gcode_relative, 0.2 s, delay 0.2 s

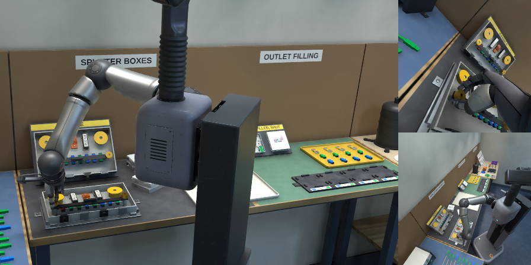R 456 -99 53, 0 0 -100, 41 -91 0, 18, tips 13 23 104, 20 52 105, 6 54 105, -8 36 47. Base. Camera -369 1147 857, 27 -90 -36, -95 -31 6

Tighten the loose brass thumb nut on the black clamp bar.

G91 G1 X0.3 Y0.1 Z0.1 A0.5 B0.1 C-24.5 S2.9
